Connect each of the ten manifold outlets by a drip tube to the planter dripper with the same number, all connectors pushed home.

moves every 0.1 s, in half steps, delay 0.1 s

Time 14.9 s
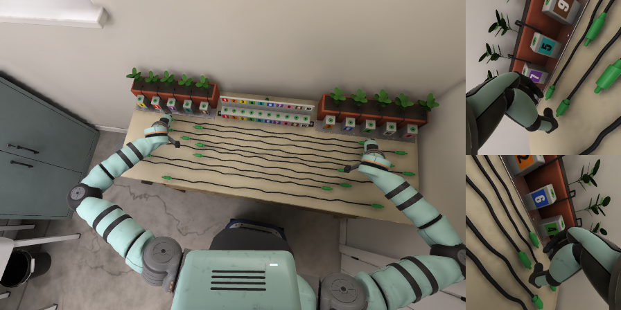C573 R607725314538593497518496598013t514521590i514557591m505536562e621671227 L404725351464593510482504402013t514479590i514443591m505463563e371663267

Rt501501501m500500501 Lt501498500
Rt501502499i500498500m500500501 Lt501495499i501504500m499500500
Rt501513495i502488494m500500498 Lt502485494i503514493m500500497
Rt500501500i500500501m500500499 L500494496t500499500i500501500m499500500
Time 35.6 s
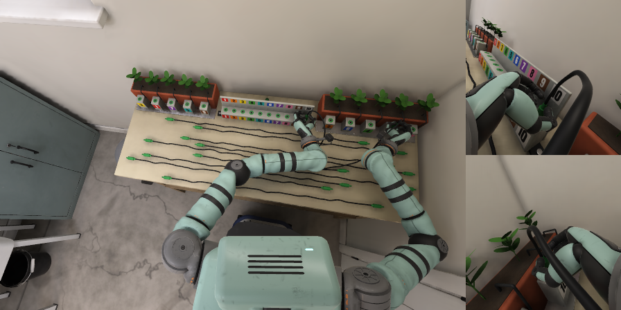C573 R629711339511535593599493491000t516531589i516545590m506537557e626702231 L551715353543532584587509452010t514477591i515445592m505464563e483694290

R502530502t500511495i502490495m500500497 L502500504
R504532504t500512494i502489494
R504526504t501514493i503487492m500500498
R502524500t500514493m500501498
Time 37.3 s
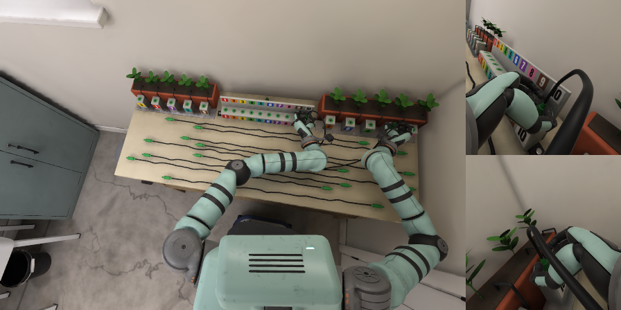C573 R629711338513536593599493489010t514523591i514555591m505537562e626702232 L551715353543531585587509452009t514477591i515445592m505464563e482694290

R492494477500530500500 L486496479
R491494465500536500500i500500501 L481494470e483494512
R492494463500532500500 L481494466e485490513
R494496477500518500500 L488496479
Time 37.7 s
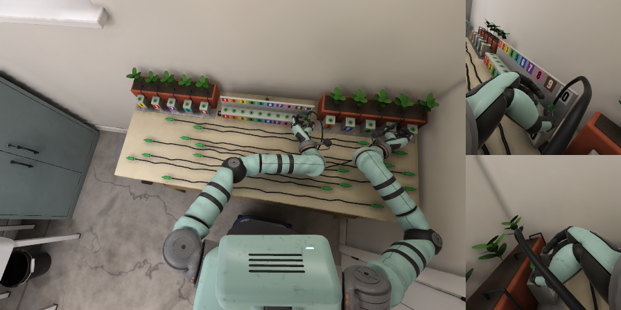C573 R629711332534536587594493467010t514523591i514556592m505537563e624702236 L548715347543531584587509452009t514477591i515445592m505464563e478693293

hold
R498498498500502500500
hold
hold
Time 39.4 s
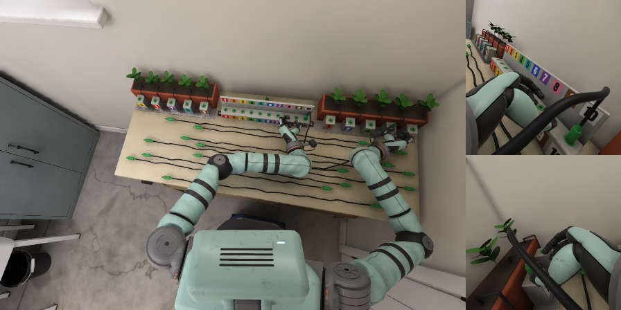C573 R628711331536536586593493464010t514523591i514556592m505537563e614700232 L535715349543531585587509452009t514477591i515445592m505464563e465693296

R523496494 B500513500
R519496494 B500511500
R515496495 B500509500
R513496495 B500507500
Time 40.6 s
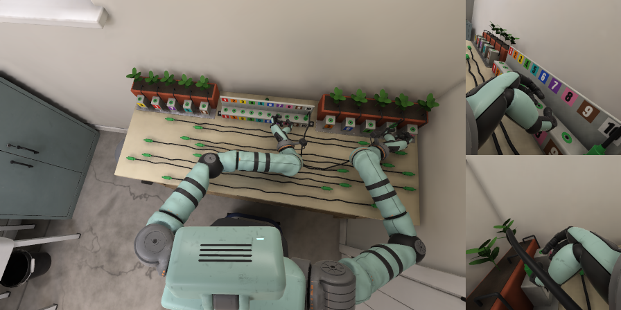C573 R629711331536535586593493464010t514523591i514556592m505537563e610699229 L529715350544531584587509451009t514477591i515444592m505464563e458693297

R493476473514476483500 L463492484508520503500t498513501i498487500
R493464469512468479500 L445492485510528505500t499516505i499484505
R489454469506460477500 L423492488509536509500t499516509i499483511e374498530
R487446473498456476500 L400492492507542515500t500516512i500482512e347486523
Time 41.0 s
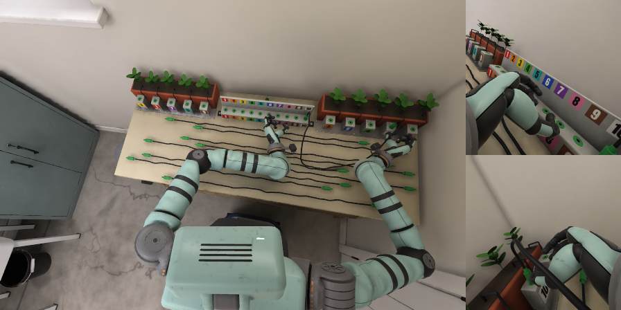C573 R627705325521524595597483483010t514523591i514556592m505537563e615693215 L520714346558528577576515437031t513490594i513430595m505464563e438693303

R488444477492456475500 L386492499506544519500t500515508e328472509
R488448481488456477500 L379494504504544520500i500494502e326458491
R487456487484458478500 L379496506504542524500e336442474
R487462491482460478500 L381494508503540526500e351430459
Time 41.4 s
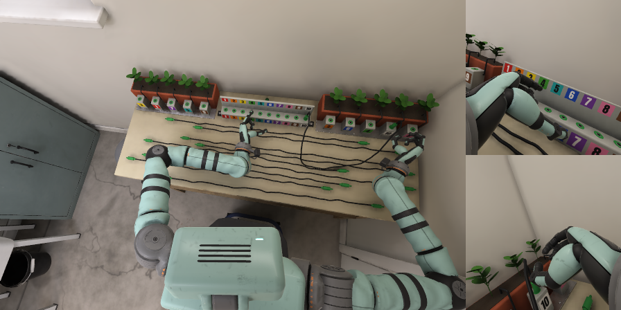C573 R624694321493529595592466518010t514523591i514556592m505537563e619672204 L496713346575535556549527417056t513507604i513414605m505464563e401684302

R489470493482462478500 L385494509501536526500e371426447
R486478497480462478500 L386494511501534526500e391426439
R484486498480464478500 L386494511503532528500
R484494498480464478500 L384496511503530530500
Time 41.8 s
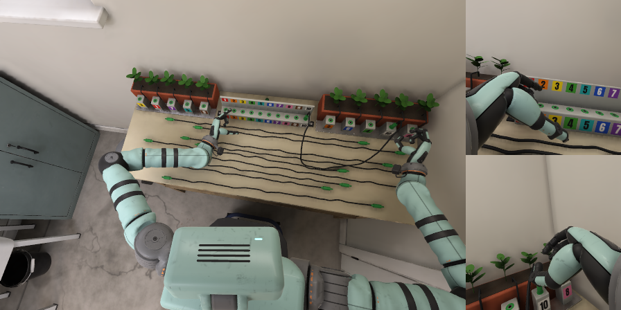C573 R620690320473546585576456548010t514523591i514556592m505537563e619658202 L472713348578550536519536409056t513508604i512414605m505464563e376668289

R484500500478462476500 L384496511501530532500
R484506502476464474500 L386494511503530534500
R481514506477466472500 L393496509502526538500
R479520506479466472500 L399500508500522538500
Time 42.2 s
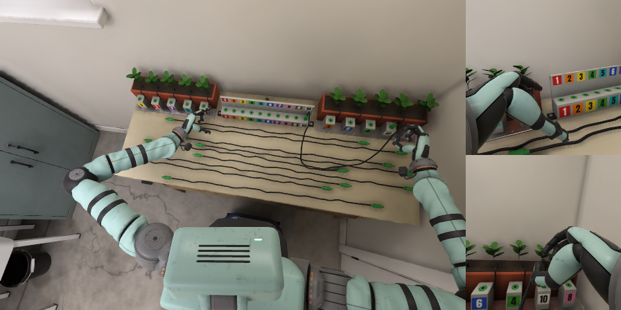C573 R616692321462565566550455573010t514523591i514556592m505537563e619656204 L446713350569569521489539408056t513508604i512414605m505464563e364658274

R481524506480470474500 L407500507500518538500
R481530506481474472500e503512530 L413500505500514540500
R479538508479474468500e502512536 L419500506500512542500
R479546510475474463500 L421502506497508546500
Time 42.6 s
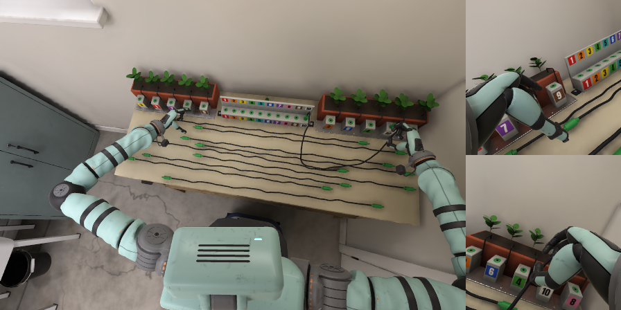C573 R612699322466582546523459588010t514523591i514556592m505537563e619659211 L425714351548587513467532411056t513508604i512414605m505464563e360657267

R479550510476478459500 L431504505495502550500
R477552510478482458500 L441506504495498552500
R479548510478488456500 L451510503493492552500
R483546508480492456500 L464510502491486549500
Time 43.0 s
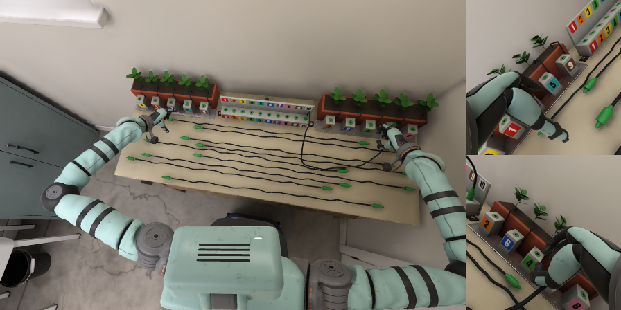C573 R608712324487596527497473596010t514523591i514556592m505537562e619661220 L410716353513599509457514411056t513508604i512414605m505464563e361652267

R485542507482498456500 L476512502491482549500
R487536505482502456500 L486514501489478547500
R492526503486504460500 L494512501490478539500
R494520501487506465500 L500512500491480533500
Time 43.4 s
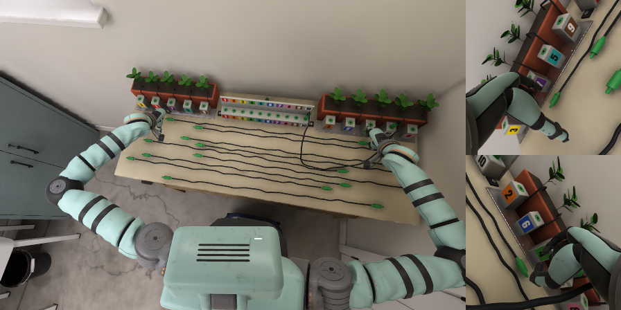C573 R606721325519597513490489599010t514523591i514556592m505537562e618666227 L403720353477597501470494405056t513508604i512414605m505464563e364654274

R494512501491506473500 L502510498491484525500
R496506500494504483500 L502506498494488518500
R498502498497502492500 L502500498497494510500
hold
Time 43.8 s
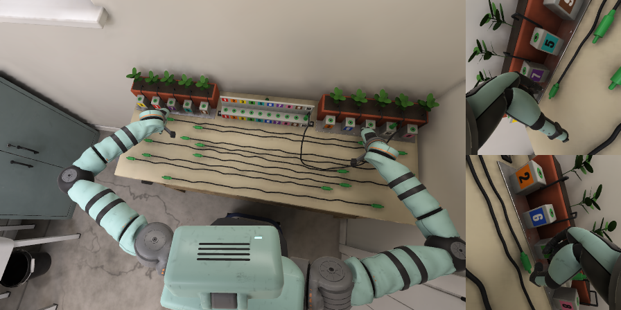C573 R606724326536593506492497600010t514523591i514556592m505537562e617669232 L402722354461592493482485403056t513508604i512414605m505464563e368656280

L500498496500500500500
hold
hold
hold
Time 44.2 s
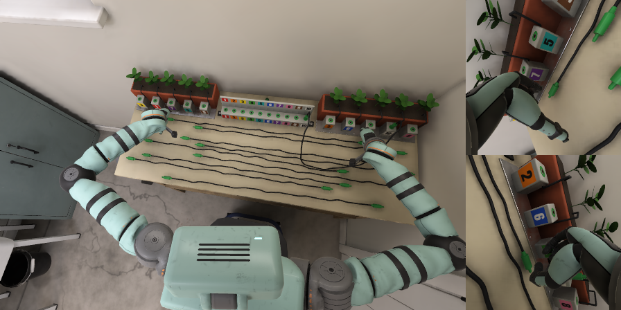C573 R606724326537593506492497600010t514523591i514556592m505537562e617669232 L402722354461592492483484403056t513508604i512414605m505464563e368656280

L502498498
R500498498 L504500498
hold
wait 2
L500514500
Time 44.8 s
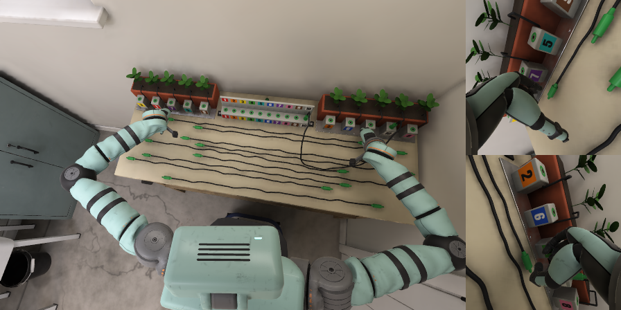C573 R606725326537593506492497600010t514523591i514556592m505537562e617669232 L403722354461592492483484403056t513508604i512414605m505464563e368656281

L502532504
L502532504
L500522500
L499510492
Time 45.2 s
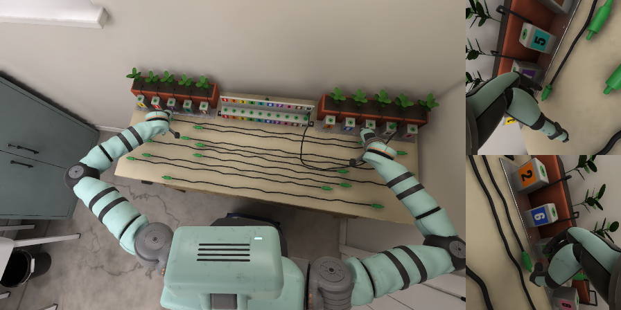C573 R606725326537593506492497600010t514523591i514556592m505537562e617669232 L403728355461592492483484403056t513508604i512414605m505464563e369660282

L497500486
L496496481
L496496481
L498496484
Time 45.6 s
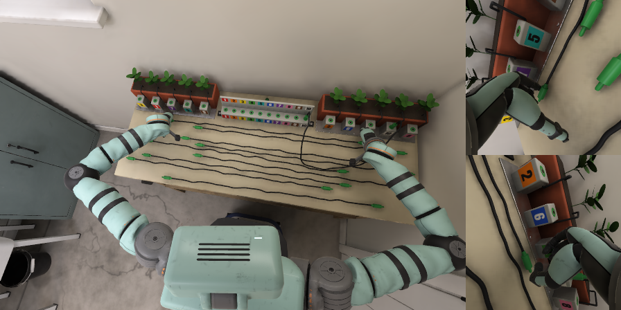C573 R606724326537593506492497600010t514523591i514556592m505537562e617669232 L403729352461592492483484403056t513508604i512414605m505464563e368659280

L499494488
L499482494
L498470498t500495501i500505501
L502476504506500499500t500492498i500510494
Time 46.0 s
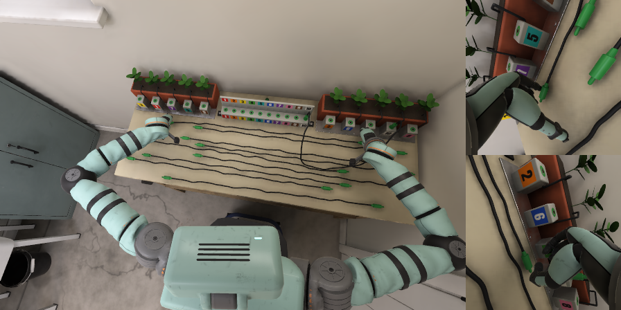C573 R606725326537593506492497600010t514523591i514556592m505537562e617669232 L402727350461592492483484403056t513508604i512414605m505464563e367657279

L501488510510500499500t500488492i500514489
L501494512510500499500t500489487i501512486
L501496510508500499500t500490488i501509491
L501496508508500499500t500489492i501510496
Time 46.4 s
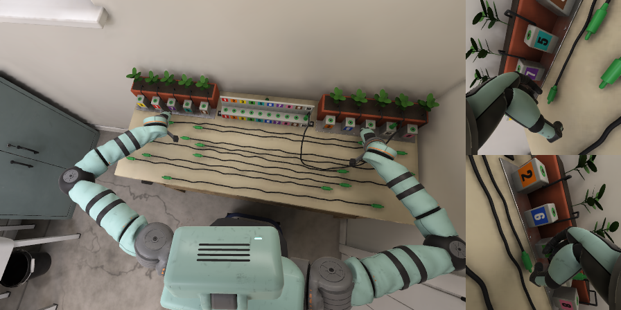C573 R606724326537593506492497600010t514523591i514556592m505537562e617669232 L403725353461592498483491402034t513494596i513430593m505464563e367658279

L501496508508500499500t501490496i501510499
L499496506508500499500t501490499
L499496506508500499500t501491500i500505500
L499496506506500499500t500497501i500501500
